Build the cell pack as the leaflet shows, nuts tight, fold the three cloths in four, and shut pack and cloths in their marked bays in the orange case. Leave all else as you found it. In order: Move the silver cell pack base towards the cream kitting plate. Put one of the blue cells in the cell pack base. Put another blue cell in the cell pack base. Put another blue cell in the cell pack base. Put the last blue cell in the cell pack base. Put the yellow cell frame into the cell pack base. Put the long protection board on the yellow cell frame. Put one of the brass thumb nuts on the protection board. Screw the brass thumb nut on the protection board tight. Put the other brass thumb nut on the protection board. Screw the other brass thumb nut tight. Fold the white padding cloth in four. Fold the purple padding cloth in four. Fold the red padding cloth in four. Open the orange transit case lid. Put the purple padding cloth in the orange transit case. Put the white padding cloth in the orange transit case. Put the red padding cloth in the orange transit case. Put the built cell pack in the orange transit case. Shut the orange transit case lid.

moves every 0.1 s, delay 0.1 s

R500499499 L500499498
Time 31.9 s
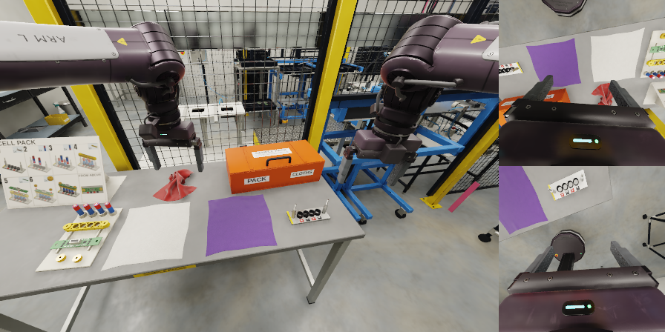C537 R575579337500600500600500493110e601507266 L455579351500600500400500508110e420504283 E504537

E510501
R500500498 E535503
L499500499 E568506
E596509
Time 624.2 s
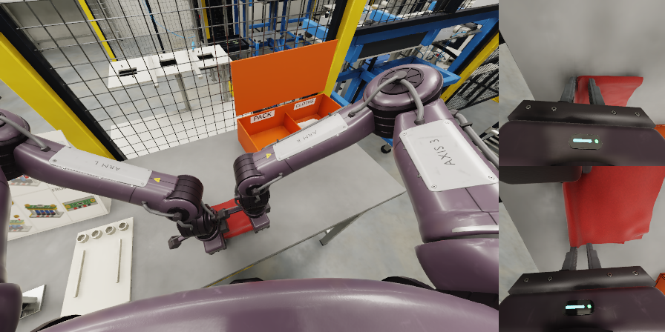C553 R509657308506600503462499592018e564546316 L481657296514598512467494594024e409548295 E494553

R502502497500500499496 L501502497497500499492
R502502497 L501502496497500499500
R502502497499500499493 L501502496497500499497e500499500
L501502496497500499500
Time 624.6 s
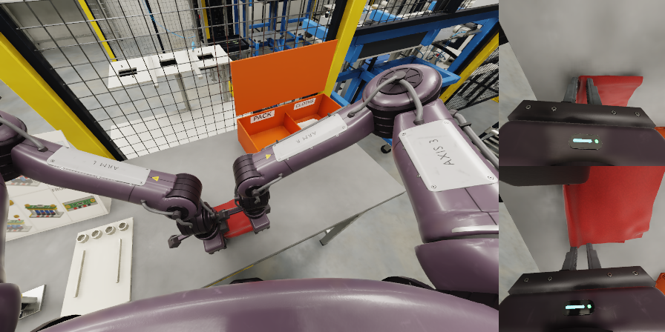C553 R509657307506600503462499592014e564546316 L481657295516598508467497594014e408548295 E494553

R503502497 L501502497497500499500
L501502496
R502502497500500500497 L501502496497500499497
R502502497500500500508
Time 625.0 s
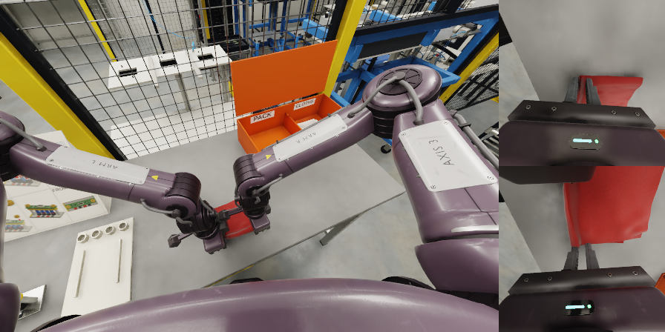C553 R509657307506600503462500592011e564546316 L481657295517598506467500594012e408548295 E494553

R502502497499500499496 L501502497497500499495
L501502496
R503502497500500499494 L501502497498500500500
R503502496500500500500 L501502497498500500500
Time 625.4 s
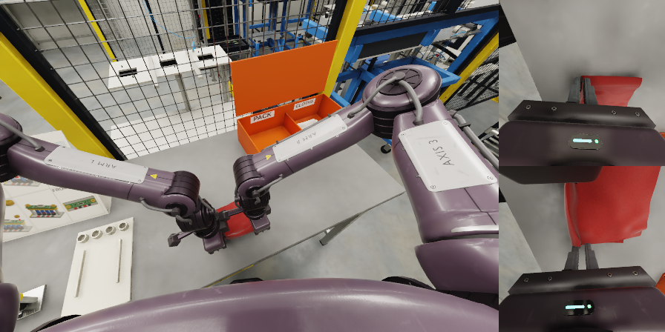C553 R509657306506600503462500593012e564546316 L482657294518598503467503594006e407548294 E494553

R503502496 L501502496
hold
L500502497499500499500
hold
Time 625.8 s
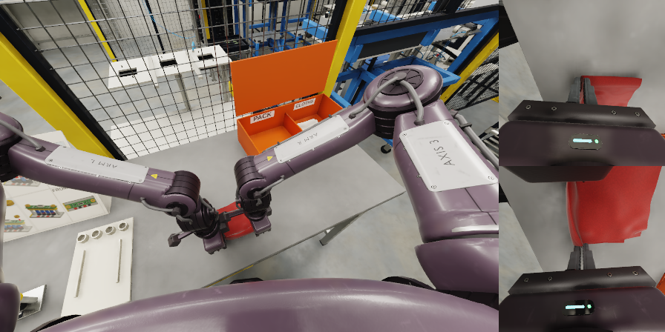C553 R509657305506600503462499593005e565546316 L482657294518598502467504594006e407548294 E494553

R501502498500500499490 L500502498499500500500
hold
hold
hold
R501500499 L500501498500499500500
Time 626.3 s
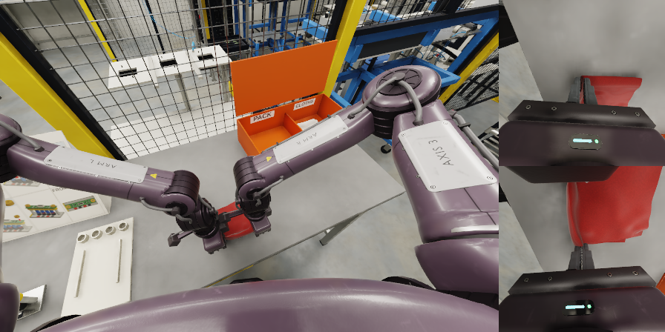C553 R509657305506600503462499593002e564546316 L482657294518598501467505594006e407548294 E494553

R501499499 L500499498501498500500
R500496500499499500500 L501496499502497501500
R500492500 L501493500502496501500
R500490500500499500500 L500490501502496501500
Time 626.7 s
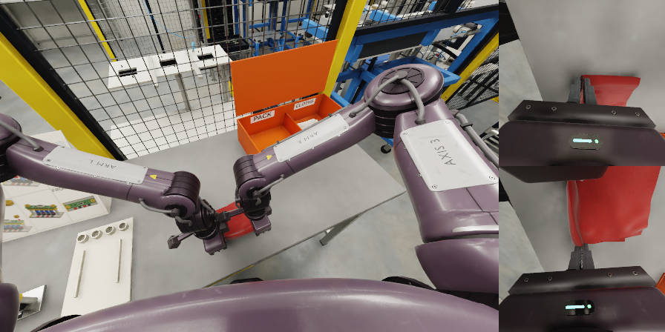C553 R509656305507600502461500592002e565546316 L482656293517598504464502593006e407548294 E494553

R499489501 L500488502502497501500
R499487502 L499487503
R499486503500500501500 L499486503
R498486502 L500486502
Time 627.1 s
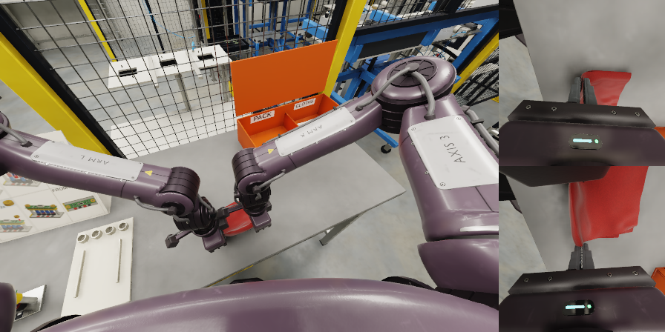C553 R509651306506600503461500592002e565543315 L481650295516598507460500592006e406545294 E494553

R498487502 L499488502
R499490502 L499491501e499492498
R500494500500500501500 L500494501
R500497499
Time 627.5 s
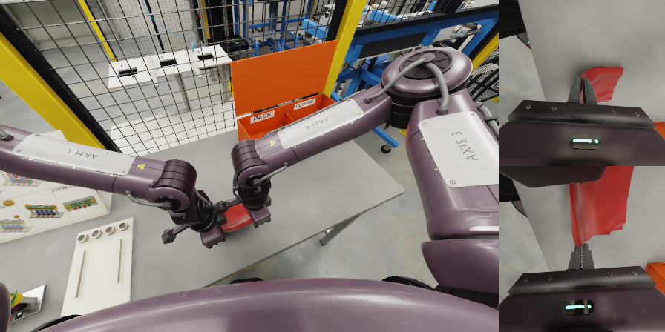C553 R508646308505600502461500592002e567540315 L481646296516598507460500592006e405541292 E494553

hold
hold
hold
R500498500 L500497499
R500495501 L500495500
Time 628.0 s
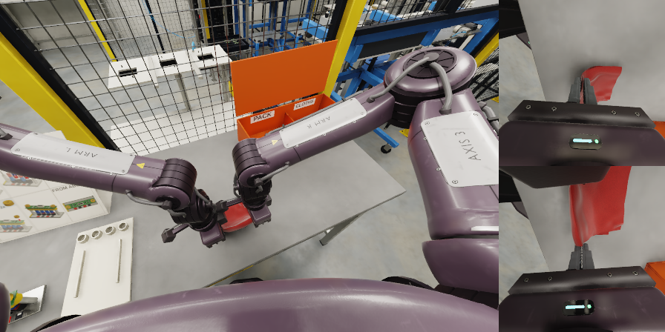C553 R508645308505600502461500592002e568539314 L481645296516598507461500592006e405541292 E494553

R500492502 L500492502
R499489502e502491499 L499489503500500501500
R498486503499500501500e503490498 L498486503
R498484504e503490497 L498484503
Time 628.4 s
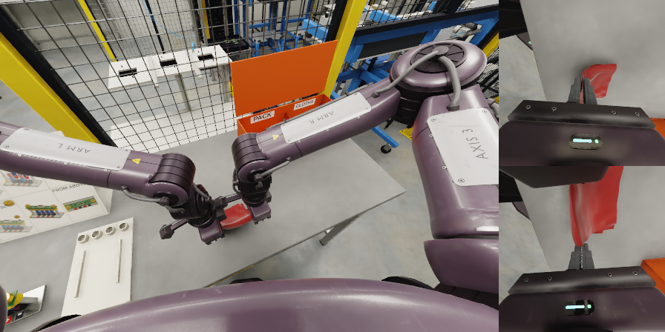C553 R507641309504600502461500592002e569536314 L480641298515599507461500592006e404538291 E494553

R499483504 L498483504500500501500
R499483503 L499483504
R499483504500500501500 L500483504
R500482504 L500482504499500501500
